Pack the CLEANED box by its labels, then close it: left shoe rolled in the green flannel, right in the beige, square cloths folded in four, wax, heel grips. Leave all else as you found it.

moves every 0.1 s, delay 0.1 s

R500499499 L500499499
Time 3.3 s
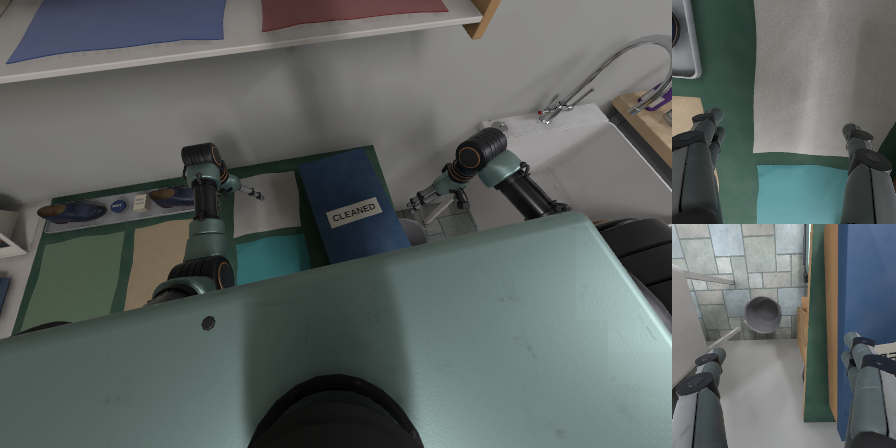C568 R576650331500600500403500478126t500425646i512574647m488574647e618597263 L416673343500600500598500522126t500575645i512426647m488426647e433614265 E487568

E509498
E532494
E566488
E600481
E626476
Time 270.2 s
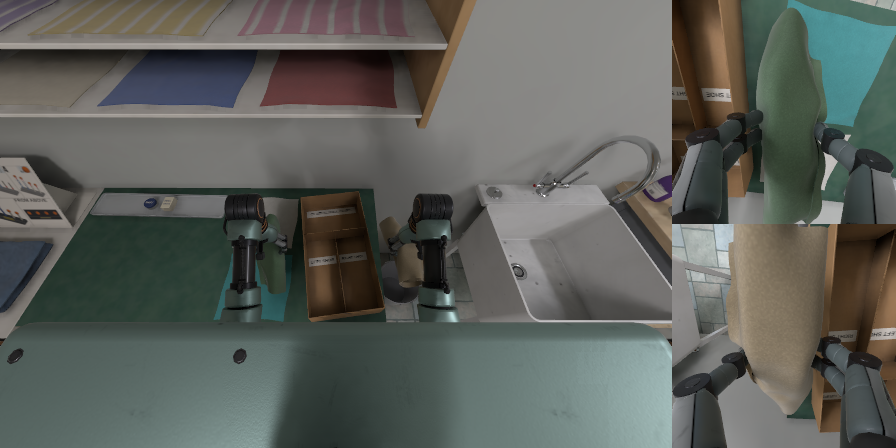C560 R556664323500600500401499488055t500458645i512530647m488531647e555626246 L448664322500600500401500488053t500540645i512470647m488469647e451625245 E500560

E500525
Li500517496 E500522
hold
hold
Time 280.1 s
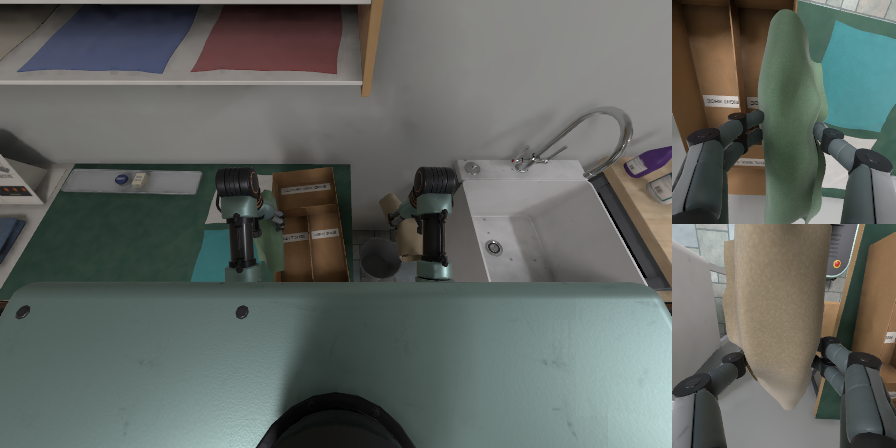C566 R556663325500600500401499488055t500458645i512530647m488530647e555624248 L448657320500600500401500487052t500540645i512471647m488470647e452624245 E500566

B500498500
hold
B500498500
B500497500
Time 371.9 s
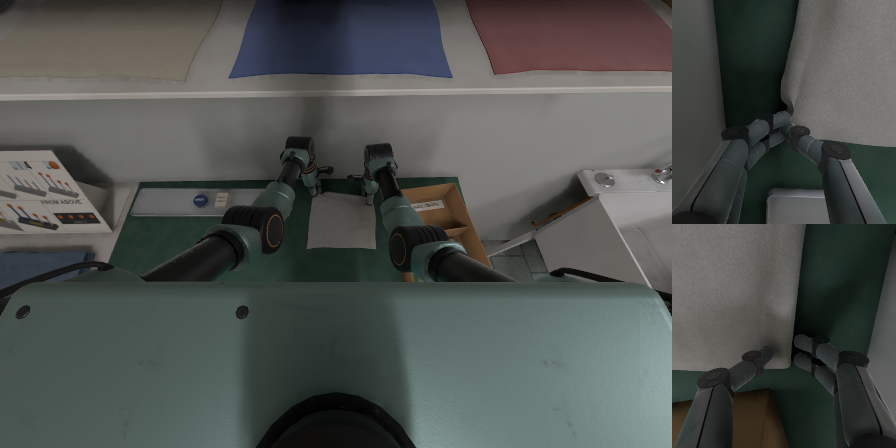C566 R531685363499600500499500600022t500480645i512519647m488519646e543608286 L482683369512599501501500400000t500504645i512498647m488494647e460601293 E500566

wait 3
Rt500499500
hold
Rt500504500i500495500m500497500
Rm500496501
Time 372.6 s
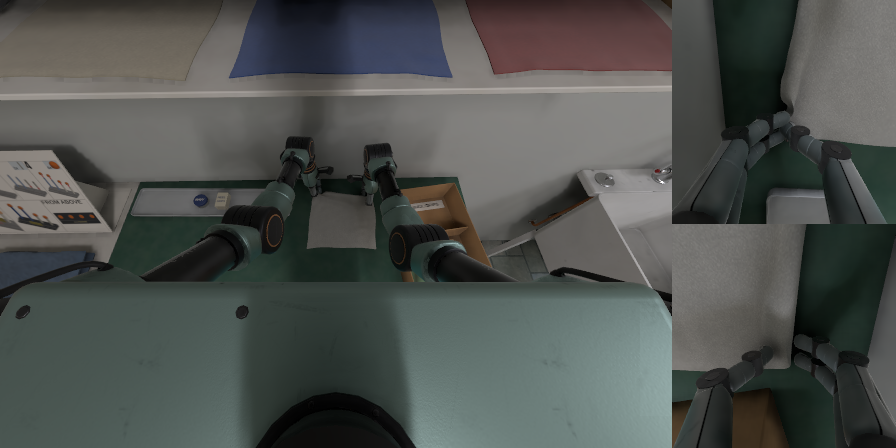C566 R531685363500600500499500600022t500480645i512519647m488519646e543608287 L482683369512599501501501400000t500504645i512498646m488494647e460601294 E500566

R500501497i500495500m500496500
Rt500499500i500494500m500495500
R500502497i500494500m500494500
Ri500494500
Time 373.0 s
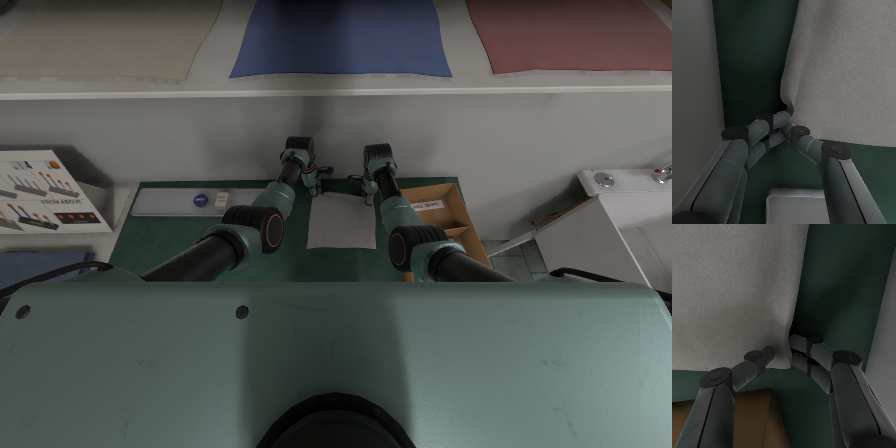C566 R531685363500600500499500600014t500482645i512513647m488514647e543608286 L482683369512599501501501400000t500504645i512498646m488494647e460601294 E500566

R500501496i500494500m500495500
Ri500494500m500494500
R500501495i500494500m500494500
R500501495i500494500m500494500
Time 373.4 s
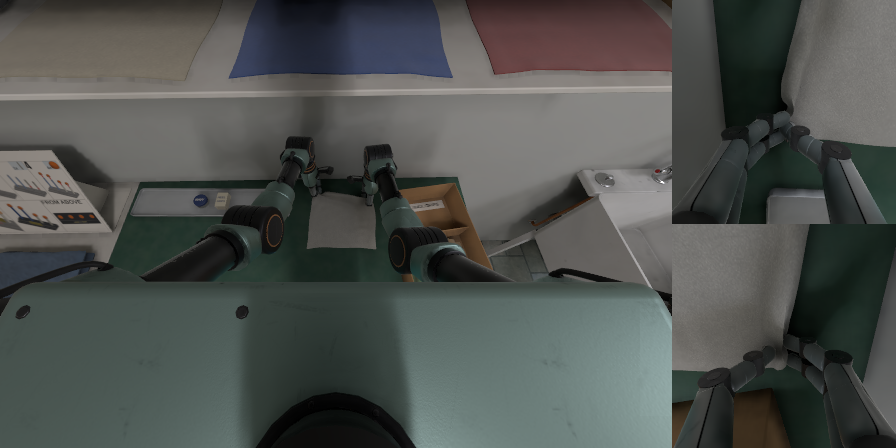C566 R531685362500600500499500600008t500482645i512506647m488508647e543609285 L481684369512599501501500400000t500504645i512498646m488494647e460601293 E500566

R500501495i500495499m500494499
Rt500504499i500495498m500496498
Rt500514495i500488494m500490495
R500501497t500522490i500483490m500485491
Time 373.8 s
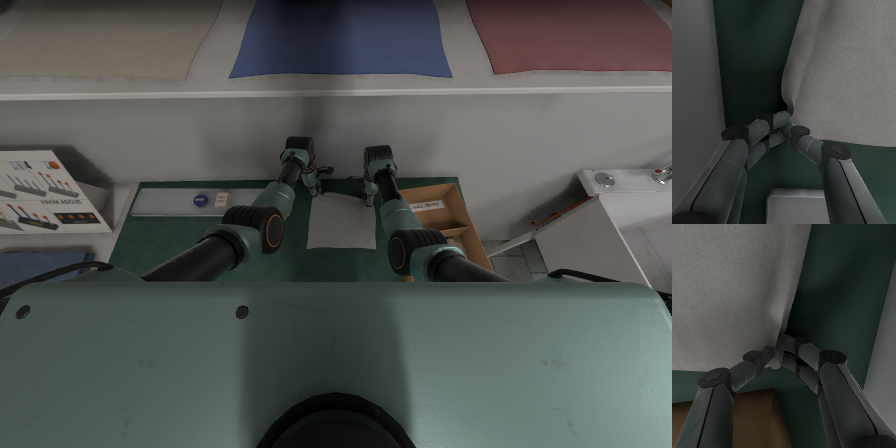C566 R531686361500600500499500600002t500482645i512501646m488502646e543609284 L482684369512599501501500400000t500504645i512498646m488494647e460601293 E500566

Rt500523489i500483490m500484491
hold
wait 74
R500499498 L500498498500500498500
R500497498501500502500 L499496496500500497500
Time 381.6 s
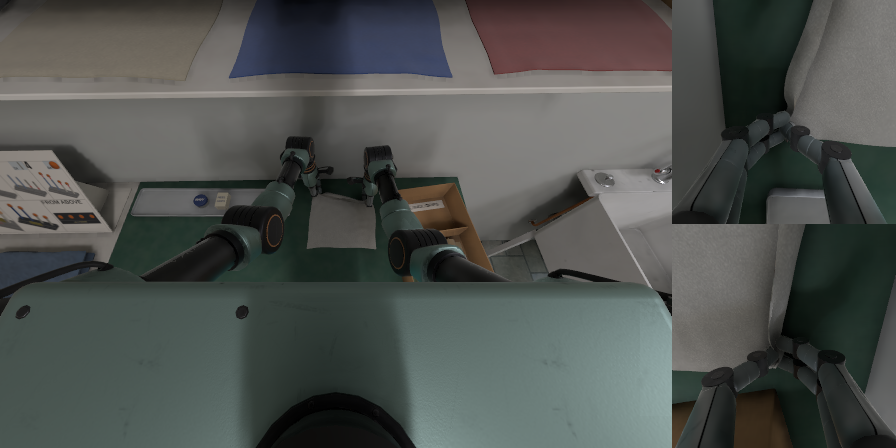C566 R531686361500600500499500600000t500487644i512499645m488499644e543609284 L482683369512599501501500400000t500504645i512498646m488494647e460601294 E500566

R501495498500500503500 L499494494500500495500
R501494497500500504500 L499493493500500493500
R501492497500500505500 L499491491500500491500
R501492496501500506500 L499490491500500491500
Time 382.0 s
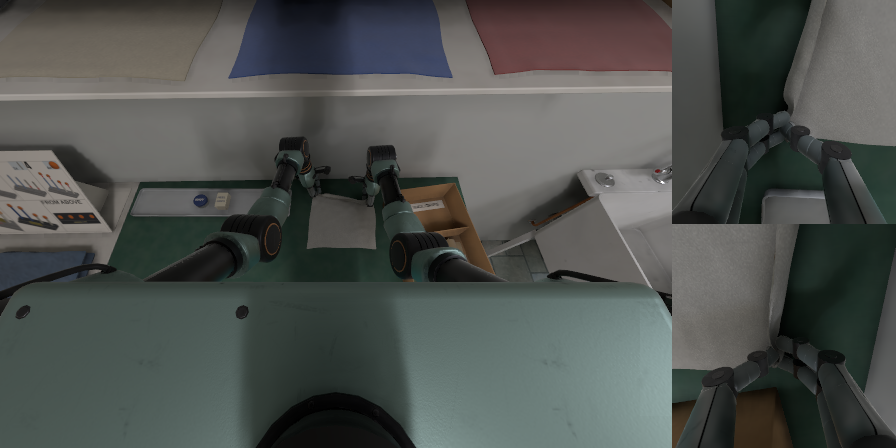C566 R531684360495600500499500600000t500487644i512499645m488499644e544610283 L481681367520598500501500400000t500504645i512498647m488494647e458605290 E500566

R502491496501500507500 L498490490501500490500
R501491495501500507500 L499490489501500490500
R501490494501500507500 L499489486502501491500
R501491493502500506500 L499488486503501492500
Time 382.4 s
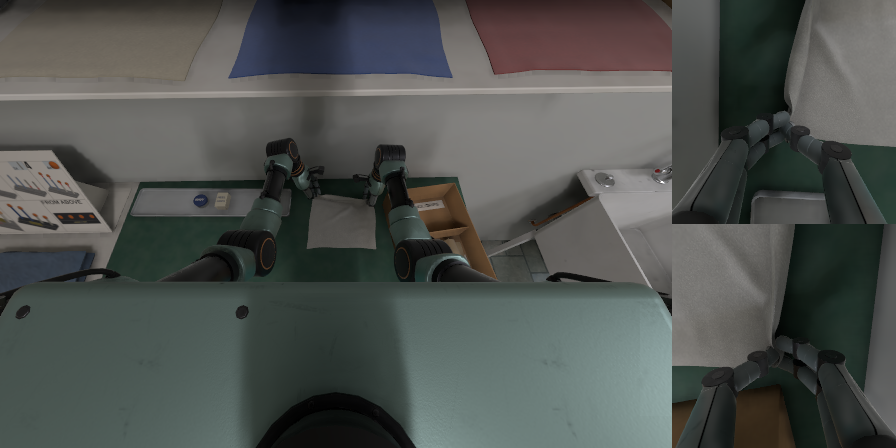C566 R531681359486599501499499600000t500487644i512499645m488499644e546613280 L481677363533594502501501400000t500504645i512498647m488494647e455610284 E500566

R501491492502500506500 L499489485504500492500
R501491491503500506500 L499490485504500492500
R501491490503500506500 L499491484504501493500
R501491489504499505500 L499491483504501494500
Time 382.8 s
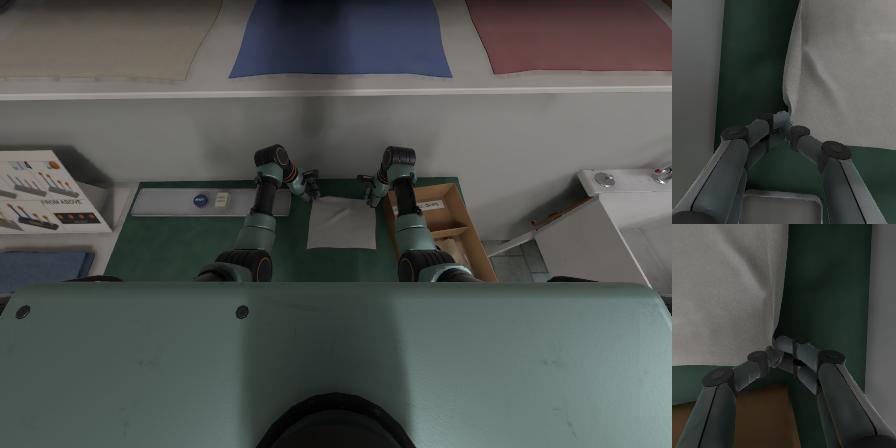C566 R531677356478597505500495600000t500487644i512499645m488499644e549616275 L481673357543590507501507400000t500504645i512498647m488494647e452616275 E500566

R500492489504499504500 L500492483505500495500
R500493488504500504500 L500493483505500495500
R501494487504500503500 L500494483505501496500
R501494487505500503500 L499495482505501496500
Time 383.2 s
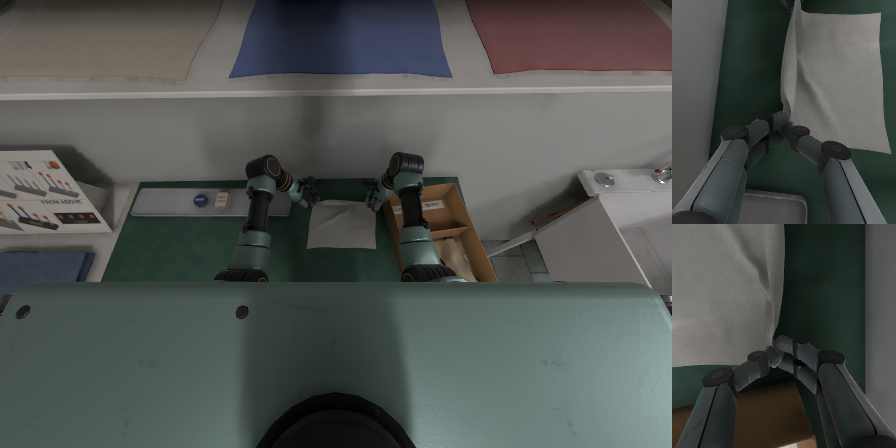C566 R531675352472595510500490599000t500487644i512499645m488499644e550619268 L481670351550586512501514401000t500503645i512498647m488494647e451620265 E500566

R500495487505499503500 L500497481505501497500
R500496487505499503500 L499498483504500498500
R500497491 L500498489503500498500
hold
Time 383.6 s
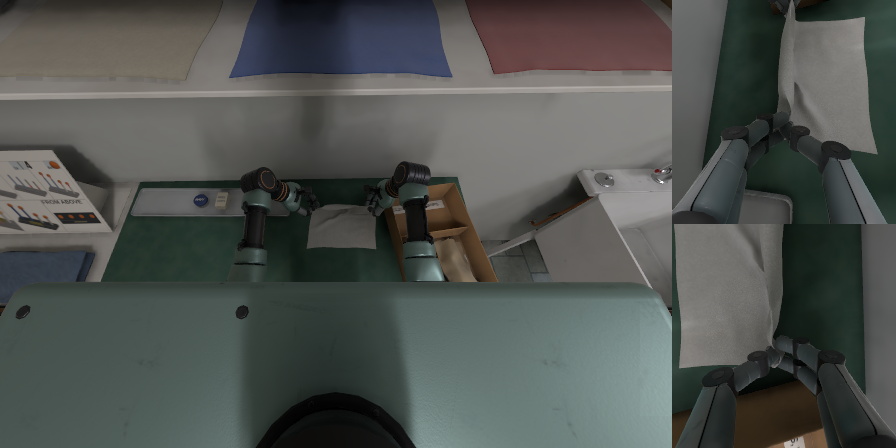C566 R531673347468593516499483598000t500487644i512499645m488499644e551622259 L481669345553583518501520402000t500503645i512498647m488494647e450623255 E500566

hold
L500500500
R500500499
hold
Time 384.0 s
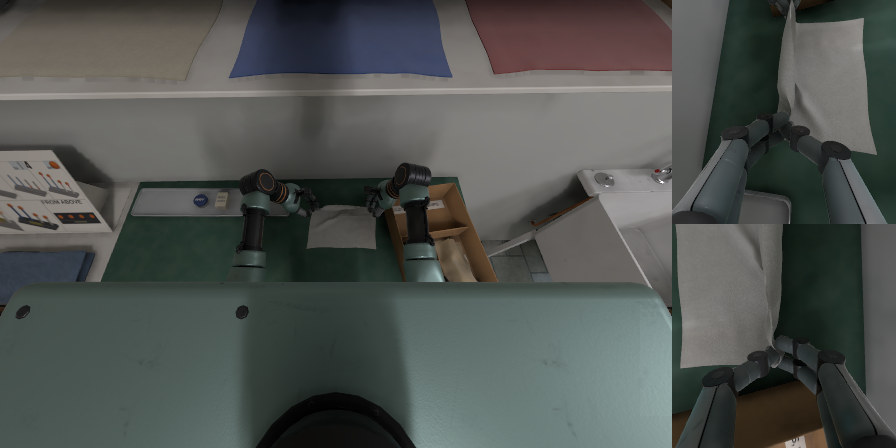C566 R531673347468593516499483598000t500487644i512499645m488499644e551622258 L481669344554582518501521402000t500503645i512498647m488494647e450623254 E500566

hold
R500499498
hold
hold
hold
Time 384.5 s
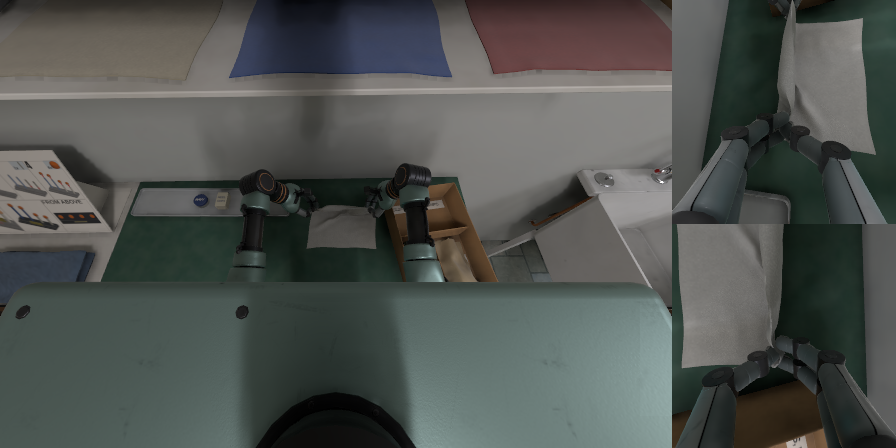C566 R531673347468593516499483598000t500487644i512499645m488499644e551622258 L481669344554582518501521402000t500503645i512498647m488494647e449623254 E500566

hold
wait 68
R500499493503500501500 L500500492502500499500
R500499488505500501500 L500500485504501499500
R501499484506500501500 L500502480506501499500
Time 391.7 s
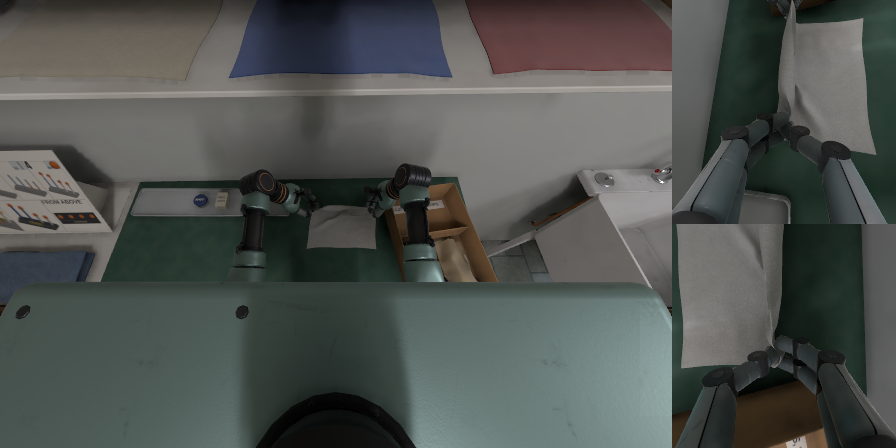C566 R531673346467593517499481598000t500487644i512499645m488499644e551623256 L481669343554582519501522402000t500503645i512498647m488494647e449623252 E500566

R500499484506500502500 L500502481506500499500
R500502485506500502500 L500505482506500499500
R500504485507499501500 L500506483505500499500
R500504486507499501500 L500507484505500499500
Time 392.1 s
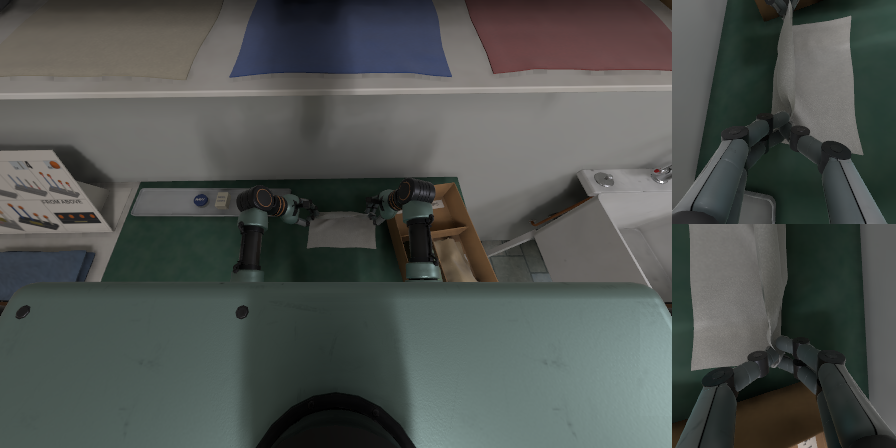C565 R532673341465590525500473596000t500487644i512499645m488499644e551624247 L481670336555580525501529404000t500503645i512498647m488494647e450625242 E500566

R500505486506500501500 L500508484505500499500
R501505486506500501500 L500509484506501500500
R501506485506500500500 L500509484505501500500
R500507485506500500500 L500509484505500500500
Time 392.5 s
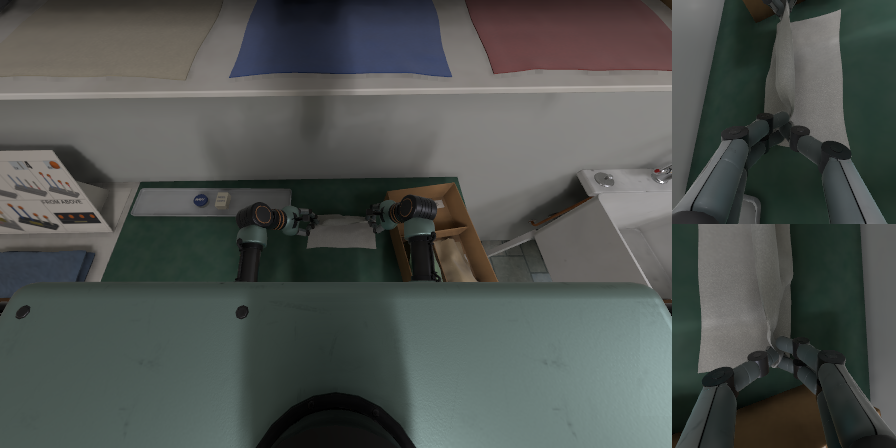C566 R532675335464587533500464593000t500487644i512499645m488499644e552624237 L481674330556577530500536407000t500503645i512498647m488494647e450624233 E500566

R499507486506500500500 L500510485505500500500
R500508487505500500500 L500510486505500500500
R500508488504500500500 L500510487505500500500
R501508489504500500500 L500510487504500500500
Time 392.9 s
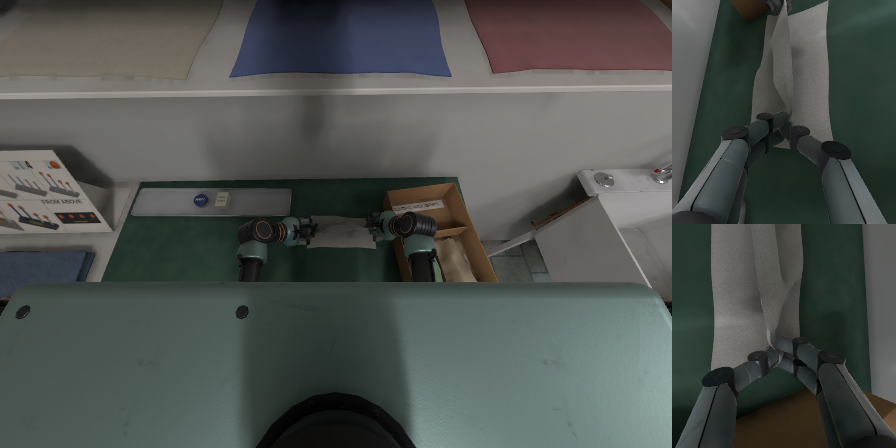C565 R532679330464584540499457590000t500487644i512499645m488499644e551623228 L481678325556575535500543410000t500503645i512498647m488494647e450623225 E500566

R500506490504500500500 L500508489503500500500
R500504492503500500500 L500506492503500500500
R500503494502500500500 L500504494
L500502496
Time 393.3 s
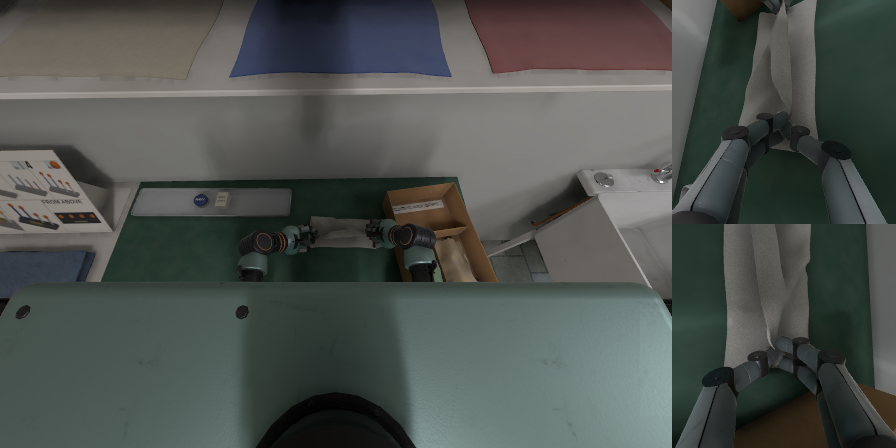C565 R532681327464582544499453588000t500487644i512499645m488499644e551622222 L481682321556573539500547412000t500503645i512498647m488494647e450622220 E500566

hold
hold
L500499500
hold
hold
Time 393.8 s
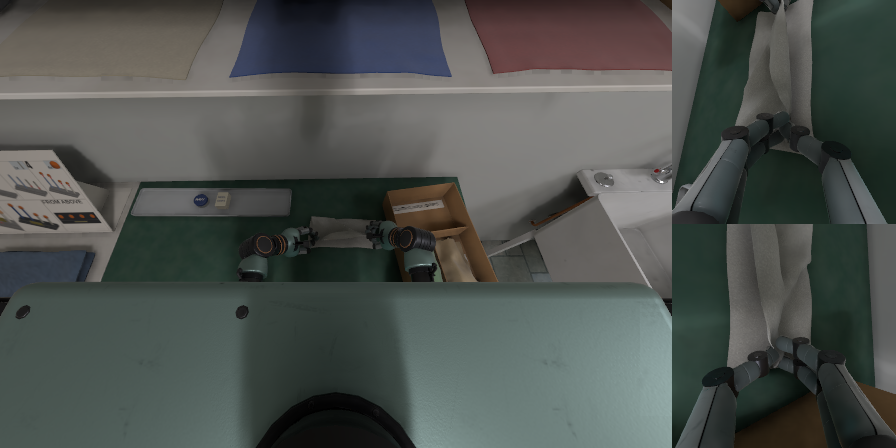C565 R532682326464582544499452588000t500487644i512499645m488499644e551622221 L481682320556573539500548412000t500503645i512498647m488494647e450622219 E500566

R500499500
L500499500
hold
R500499500
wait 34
Rt500518491i500485492m500488494 Lt500479487i500518490m500518490
Rt500510496i500497497m500499498 Lt500492494i500506495m500507495
Rt500499500i500512500m500513501 Lt500508499i500491499m500494499
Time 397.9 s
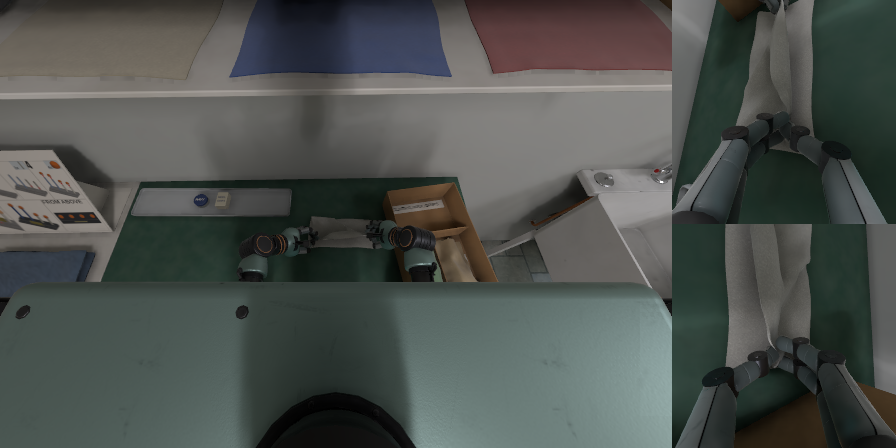C565 R532682326464582544499452588000t500487644i512499645m488499644e551622222 L481682320556573539500548412000t500503645i512498647m488494647e450622220 E500566

Rt500494502i500518501m500519502 Lt500515501i500485500m500489500
Rt500492502i500519501m500519502 Lt500517502i500484501m500487500
Ri500511501m500511502 Lm500491501
Rm500504501 Lt500504500i500496500m500497500
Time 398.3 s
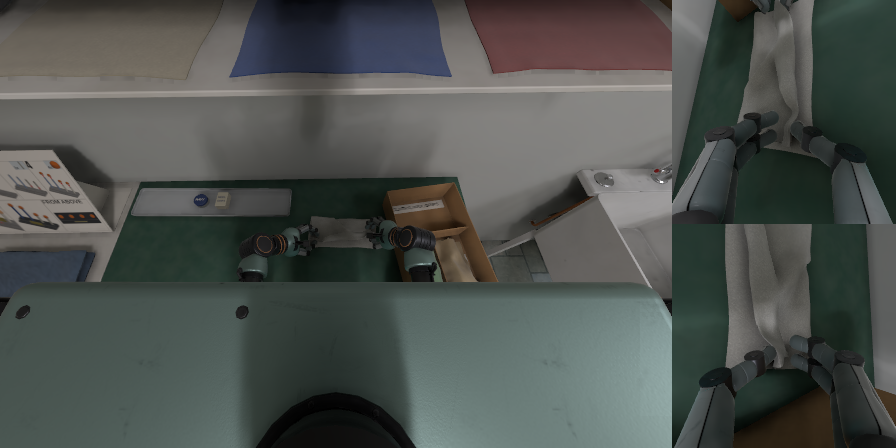C565 R532682326464582544499452588018t500482645i512517646m488517646e551622222 L481682320556573539500548412017t500518645i512484646m488483646e450622220 E500566

hold
Ri500499500m500499500 Lt500499500
hold
Rt500501500
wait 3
R500499497 L500498498
R500497496 L500497496
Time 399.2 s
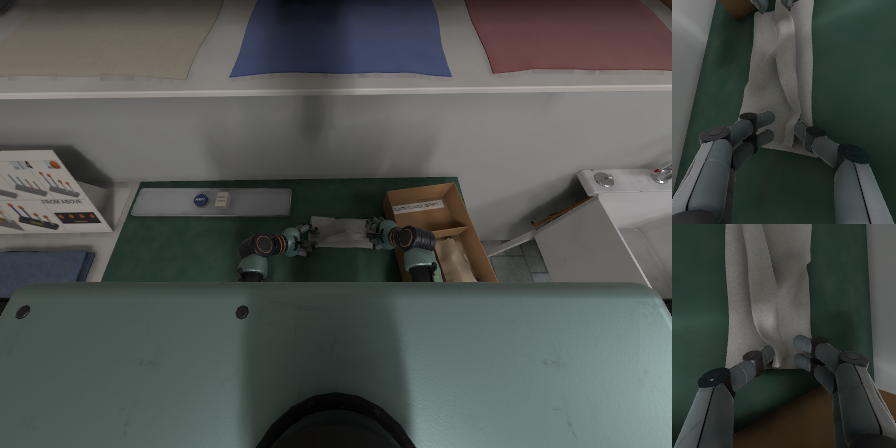C565 R532682326464582544499452588020t500481645i512518646m488518647e551622222 L481682320556573539500548412020t500519645i512482646m488482646e450622220 E500566

R500494494498500501500 L501494494499500499500
R500490493496500501500 L501491493497500499500
R501486495493499501500 L500486495493500499500
R501484498491499501500 L500483498491500499500
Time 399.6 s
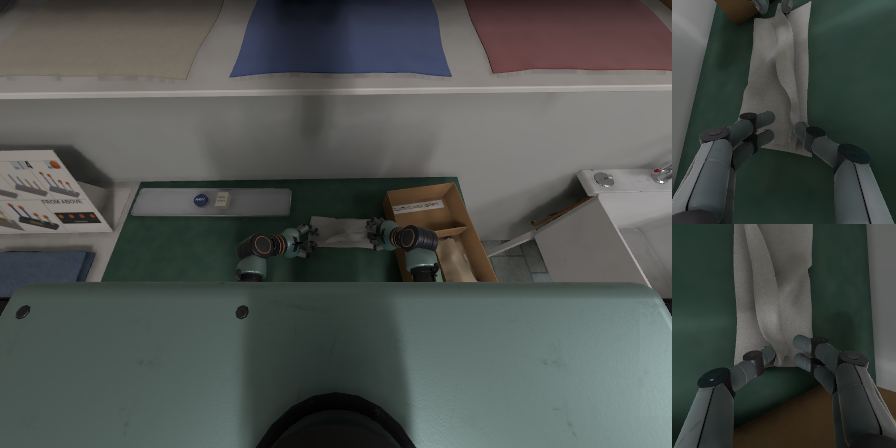C565 R532679324463583541500455590020t500481645i512518646m488518647e551622221 L481680318557573537501545411020t500519645i512482646m488482646e450621218 E500566

R501486500492499501500 L500485500491501499500
R500489501493500501500 L500490500493501499500
R500493500 L499493500
L500497499499500500500
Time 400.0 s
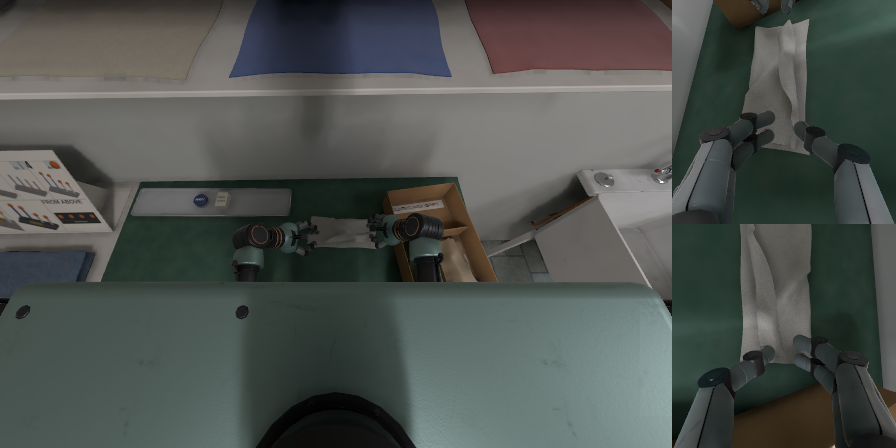C566 R532674324462587532500465594020t500481645i512518646m488518647e552623225 L481675317558576529501535406020t500519645i512482646m488482646e449622221 E500566

hold
hold
hold
hold
R497500500499500500500t500504500i500496500m500495500 L502500501499500498500t500495500i500504500m500504500
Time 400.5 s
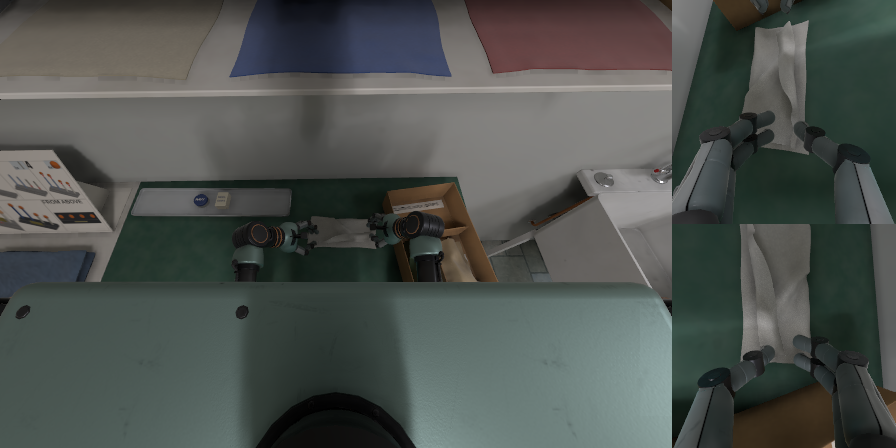C565 R532674324462587532500466594020t500481645i512518646m488518647e552623226 L481674318558576528501534406020t500519645i512482646m488482646e450622222 E500566

R495500502497499501500 L505500504497501497500
R493501505495499503500t500504500i500496500m500495500 L509500507495501495500t500495500i500504500m500504500
R492501507494499503500t500504500i500496500m500494500 L512500510494502493500t500495500i500504500m500505500
R490502508493499504500t500504500i500496500m500495500 L515500511493502491500t500495500i500504500
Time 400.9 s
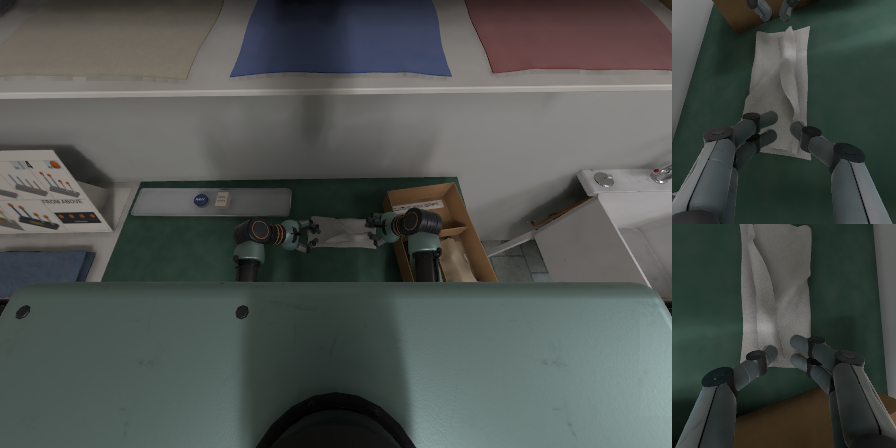C565 R530674325460587528500469595012t500485645i512514646m488514647e552624230 L484675319561575525501531405012t500515645i512486646m488485646e450623226 E500566

R489501508492499504500t500504500i500496500m500494499 L515501512492502490500t500495500i500504500m500505500
R489501507492499504500t500504500i500496500m500494499 L516501512492502490500t500495500i500504500m500505500
R488501507492499504500t500504500i500496500m500495500 L515501512493502491500t500495500i500504500m500505500
R489503507493499504500t500504500i500496500 L515501510493502491500i500505500m500505500
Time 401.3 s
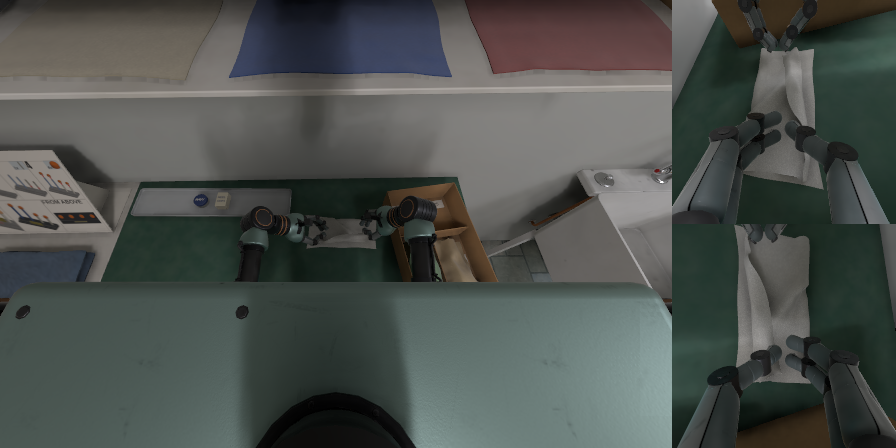C566 R526675328455588518500480598002t500490645i512510646m488507646e551624238 L490675324571568515502520402001t500509646i512490646m488491647e449624236 E500566

R491504506494499503500t500504500i500496500 L513503509494502492500i500505500m500504500
R494505503495500502500t500502499i500499499m500498499 L509505506496501495500t500497499i500502499m500502499
R496507501497500502500t500505498i500496499m500495498 L505507503497501497500t500494497i500504498m500504498
R498508500t500508497i500494498m500493497 L502508500t500491496i500505497m500506497
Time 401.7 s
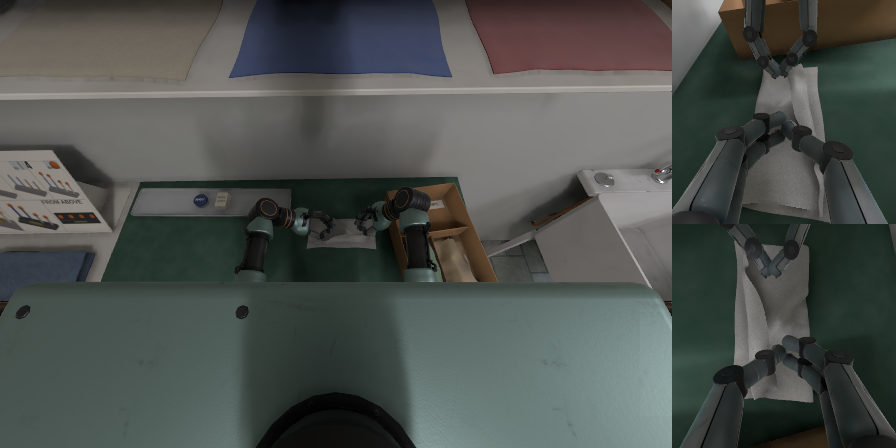C566 R522677330451587509499489599000t500494645i512506646m488505647e551624245 L495677328579561508501511401000t500506646i512495647m488495647e448624245 E500566

R500510499t500508497m500493497 L500510499t500494498i500503499m500504499
R500509499t500501500i500499500m500498500 L500510499t500498500i500501500m500502500
R500509499 L500509500t500499499
R500506500t500501499m500498499 L500506500t500499499i500501500m500502499
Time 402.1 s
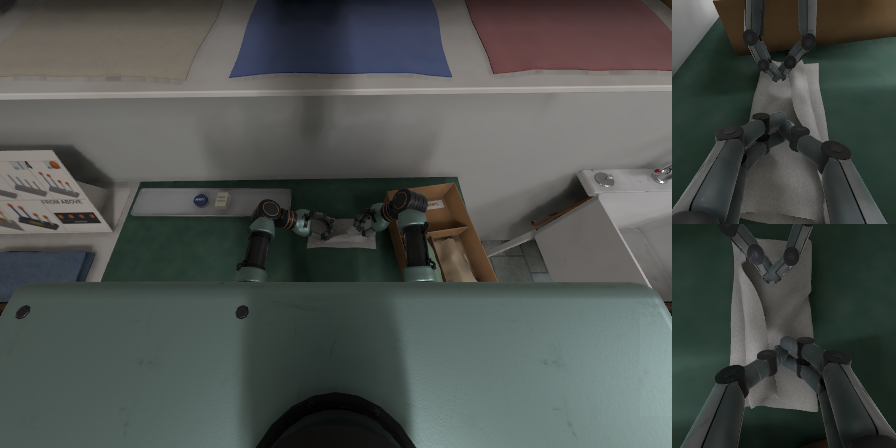C566 R521681331450586508499490599000t500496645i512504646m488503646e551624246 L496681328579560506500510400000t500503645i512495646m488495647e448624247 E500566

R500504500t500502499m500498499 L500504500t500499499
R500502499 L500502499t500498499
Li500502499m500502499
hold
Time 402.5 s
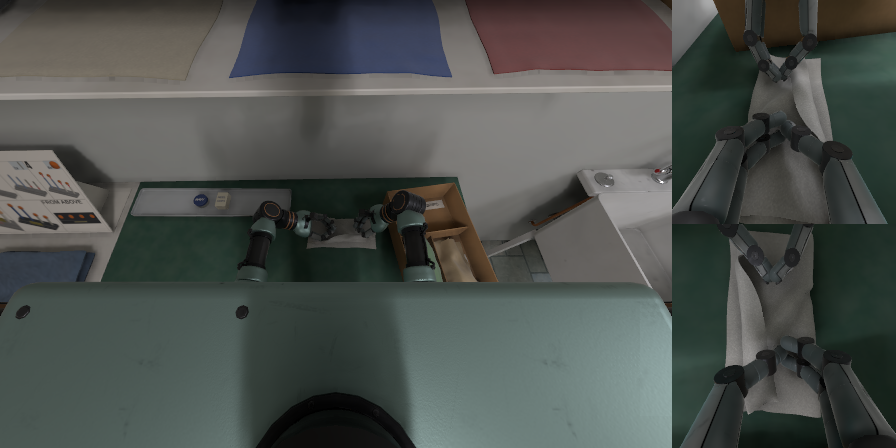C566 R521684331450586509499490599000t500495645i512504646m488503646e551624246 L496683328579560506500510400000t500504645i512494646m488495646e448624248 E500566

hold
R500498498 L500499497
R500498496 L500499495
R500498494 L500498492
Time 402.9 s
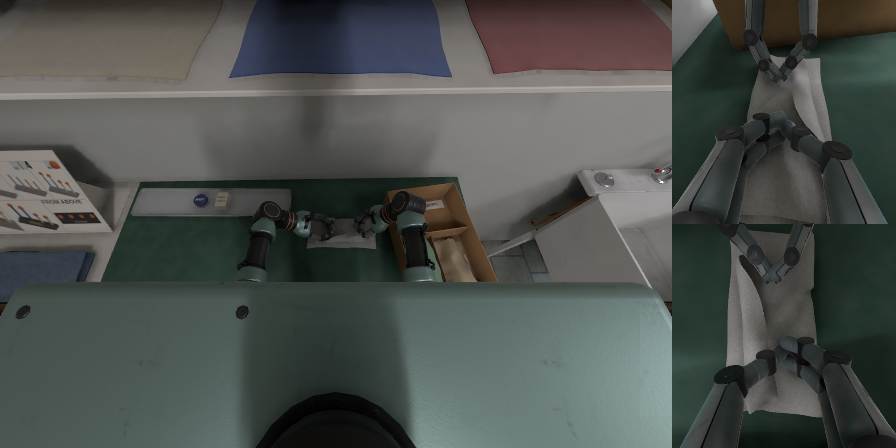C566 R521683330450586509499490599000t500495645i512504646m488503646e551624246 L496683328579561506500510401000t500504645i512495646m488495646e448624248 E500566

R500498491 L500498491
R500498489 L500498490
R500498489 L500499489500500499500
R500499488 L500499489
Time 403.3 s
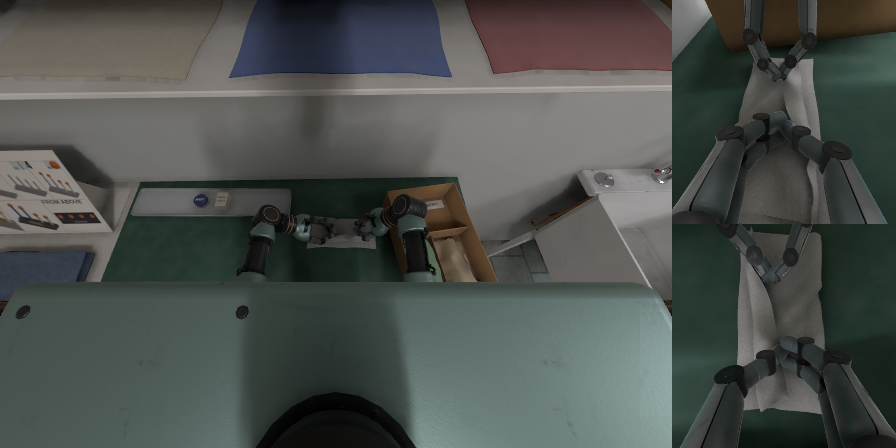C566 R521683327450586509499490599000t500495645i512504646m488503646e551624243 L496683324579561506500510400000t500504645i512495646m488495646e448625245 E500566

R500499488 L500499489t500495498i500502499m500503499
R500499488500500501500t500504499i500498499m500496499 L500500489t500492497i500505498m500505498
R500499488t500507497i500495498m500493497 L500500489t500491496m500506497
R500500488t500508497 L500500489
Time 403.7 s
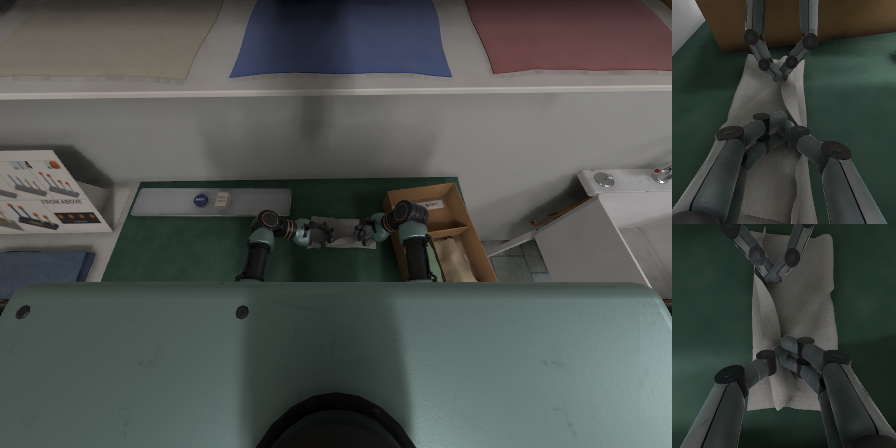C566 R522683323450586509500490599000t500495645i512504646m488503647e551624239 L496683320580560507501510401000t500503645i512495646m488495646e448625241 E500566

R500500487i500495498m500493497 L500499489500500499500i500505498
R500499488i500495498 L500499489
R500499487t500507496m500493497 L500499489t500500499i500501500m500501500
R500499488500500501500 L500499489
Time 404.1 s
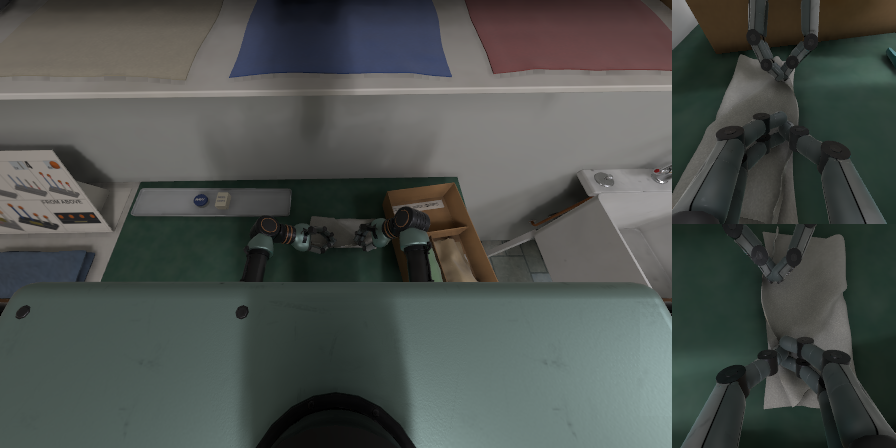C566 R522683318450586509500490599000t500496645i512504646m488503646e551624234 L496683316580559506501510400000t500502645i512495646m488496646e448625237 E500566

R500500487 L500499489t500499500
R501498488 L500498489t500498499m500502499
R500495488t500507497 L499495489t500497499
R500490489 L497490489500500501500t500494497i500504498m500504498
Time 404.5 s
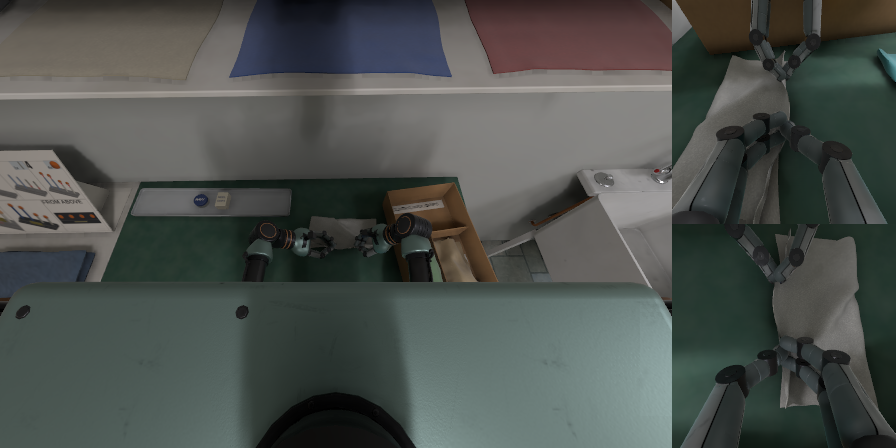C566 R522683313449585509500490599000t500496645i512504646m488502646e551624230 L496682312580559507501510400000t500504645i512495646m488495646e448624233 E500566

R500485490 L495485490500500502500t500492496i500506497m500506497
R500482491i500495498 L494481490500500503500
R500480492 L494479491500500503500i500505498
R500483493 L495482493500500502500t500496499i500503499m500504499
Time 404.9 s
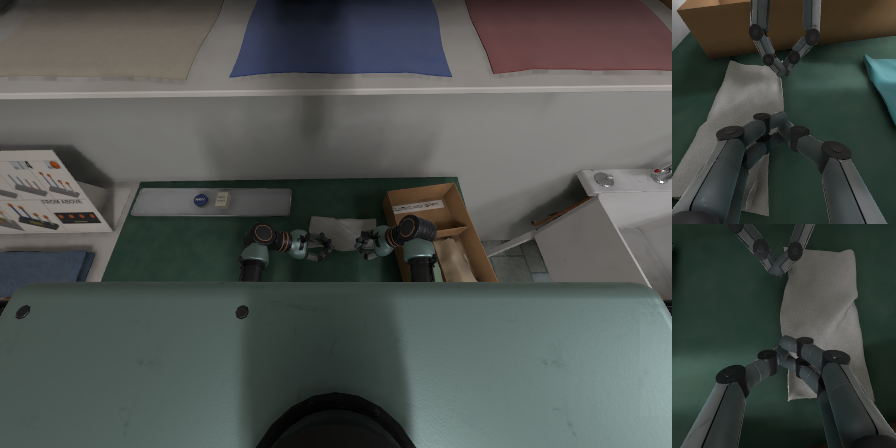C566 R522677309449585509500490599000t500496645i512504646m488502646e549623225 L494676308578562507501510401000t500503644i512496646m488496646e449624227 E500566

R500487495t500503498i500498499m500498498 L497487495500500501500t500499500i500501500m500501500
Rt500501500i500501500m500500499 L498493497500500501500i500501500
Rt500501500i500499500 Lt500500499i500500499m500501500
Rt500502499m500498499 Li500501500
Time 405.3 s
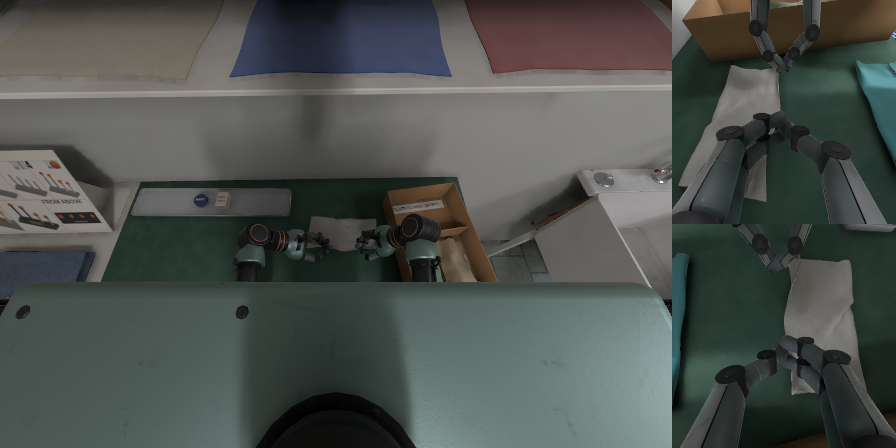C565 R522672308449586509500490599000t500495645i512505646m488504646e548622224 L492672307577564507501510401000t500503645i512495646m488495646e449623224 E500566

Rt500502499 Lt500499499m500502499
R500499499i500499499m500498499 Lt500498500i500502500
Lt500498499
Lt500498499i500501499
Lt500499499
Ri500498499 Lt500498499
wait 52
R501497499 L497499498501501501500t500499500i500500499m500501500
R502494499 L493498496502503503500t500510501i500490501m500490501
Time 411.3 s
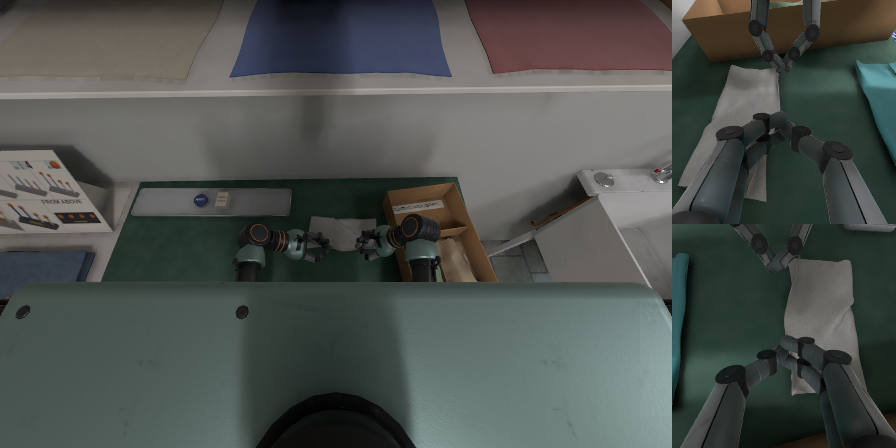C565 R522672308449585509500490599000t500496645i512505646m488504646e548622224 L492672307577564507500510401000t500504645i512495646m488496646e449623224 E500566

R503491498501500500500 L488497494504506506500t500525502i500476502m500481501
R503488498502500499500 L484495493505508508500t500528501i500471501m500469500
R504486498503500499500 L479495491506510510500t500525500i500477500
R505484498503500499500 L477494490507512511500t500515499i500486499m500483499
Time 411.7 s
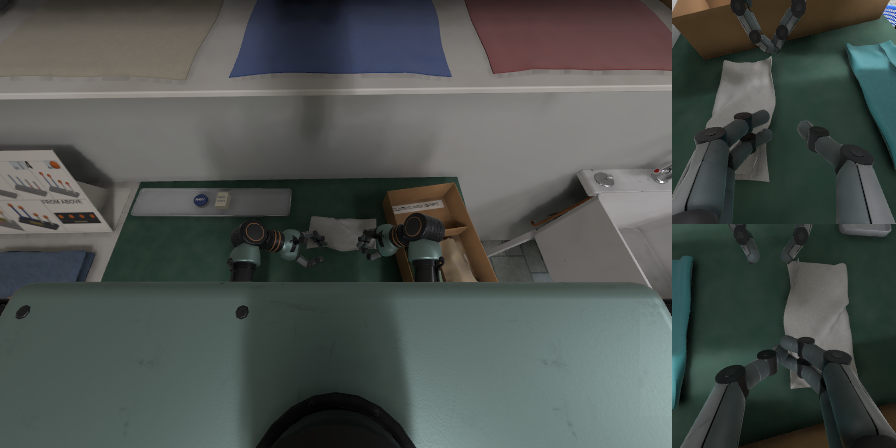C566 R523668308449586510500488599000t500496645i512505646m488504646e548622223 L487670304571570504491515402038t500528646i512472647m488474647e447623223 E500566

R506483498503500499500 L476494489507513512500
R506483498503500499500 L476494489507512512500
R506483497502500499500 L476494488507512512500
R506483497502500499500 L475495488507513512500
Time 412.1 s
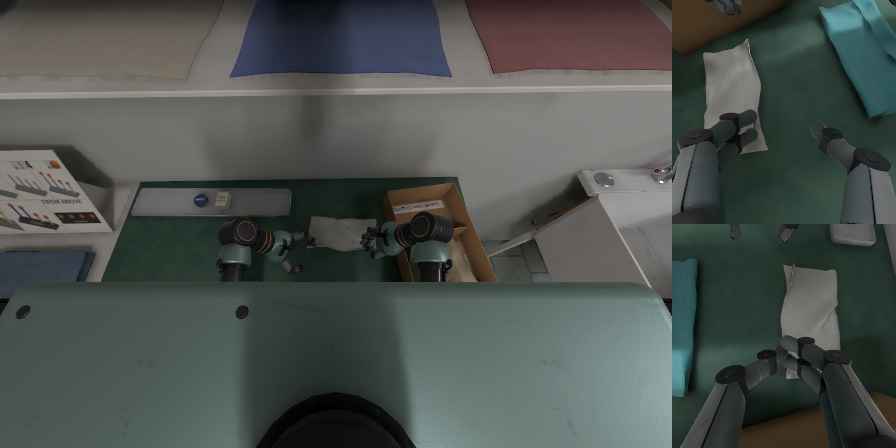C566 R525662307451586514499484599000t500496645i512505646m488504646e549622221 L477669300559581500471522407059t500539646i512462647m488463646e443622221 E500566

R507484498503500498500 L476495489507513511500
R509485498503500497500 L476496490507513511500
R511488498502501496500 L477497490506514510500
R513491498501501495500 L478498490506515509500
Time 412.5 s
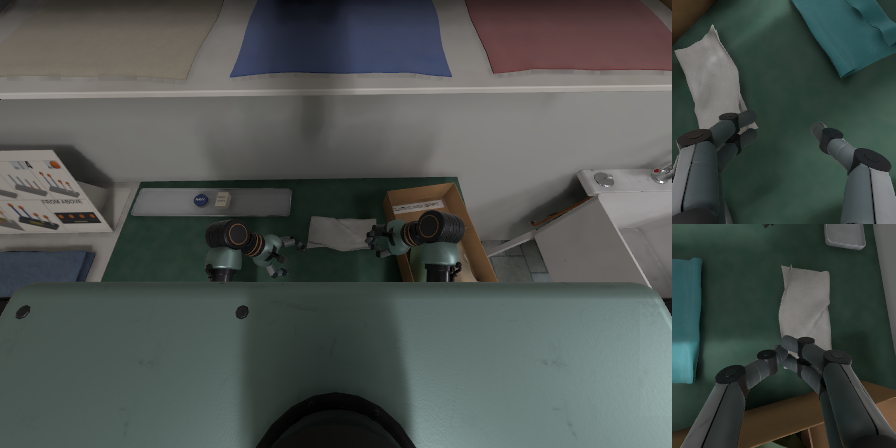C565 R529656307454587517499480598000t500496645i512505646m488504646e550621219 L466667296546589499451525417060t500539646i512462647m488462646e439621217 E500566

R516494498501502494500 L478499491505516509500
R518495498501502493500 L479500491504516508500
R518496497501502493500 L480500492504517508500
R518497498501501492500 L480501492504517508500
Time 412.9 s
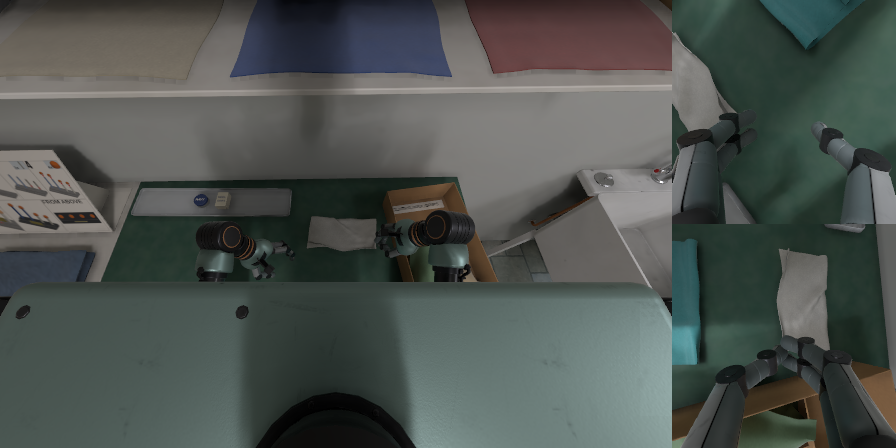C565 R535653306462590519500479598000t500496645i512505646m488504646e554621219 L457667292534594496430523432060t500539646i512462647m488462646e434621216 E500566

R519498498501501492500 L480501492504517507500
R519497498501502492500 L479501492503517507500
R519497498501502492500 L479501492504517508500
R519497498501502492500 L479501491504517508500
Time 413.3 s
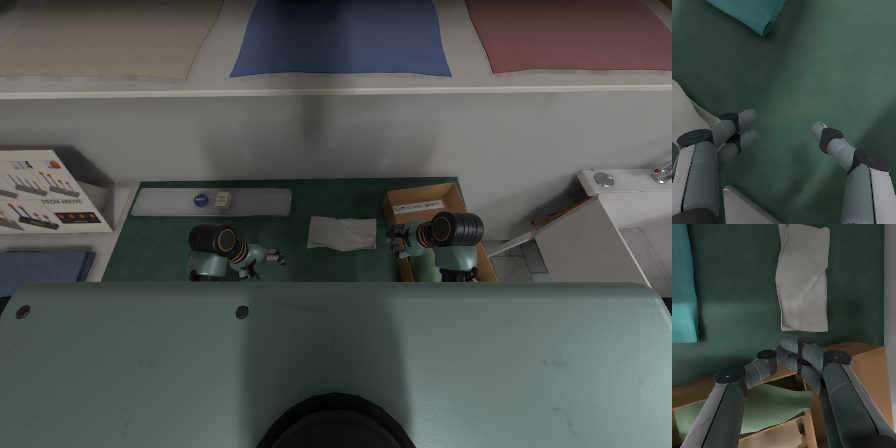C565 R543652305473594521500478597000t500496645i512505646m488504646e557621218 L448668289523597494414518453060t500539646i512462647m488462646e428619214 E500566

R519497498501502492500 L480501491504516508500
R519497497501502492500 L480500491504516507500
R518497498501502493500 L480500492504516507500
R518497498501502493500 L480501492503516507500
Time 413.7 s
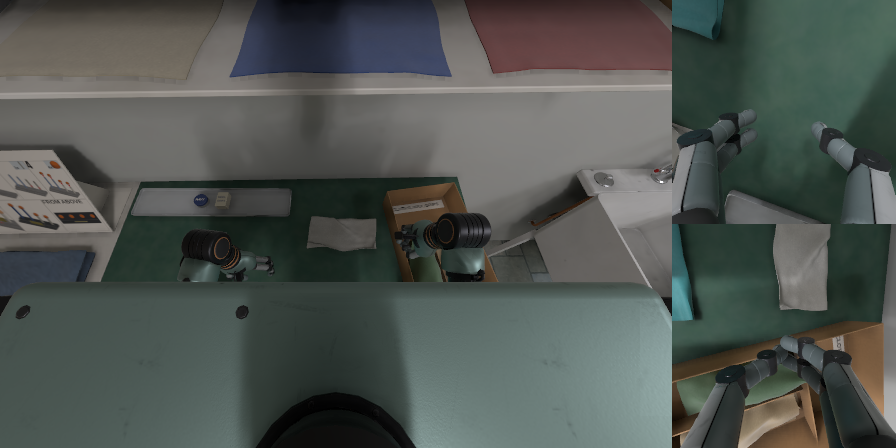C565 R551651305484596523500476597000t500496645i512505646m488504646e561621217 L439668286511599496404510475060t500539646i512462647m488462646e423617210 E500566

R516498498500501493500 L483501493503514507500
R514498498500501494500 L485501493503513506500
R511498499501501495500 L489500495502510504500
R508498499501501497500 L492500496501506503500
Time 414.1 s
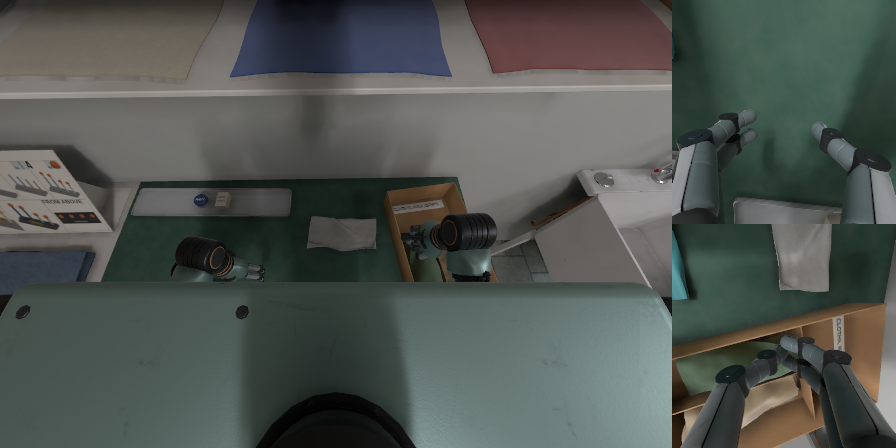C565 R558651304493597524499476597000t500496645i512505646m488504646e566621216 L432669283502600499400502495060t500539646i512462647m488462646e417613206 E500566

L496500498501503502500
hold
hold
hold
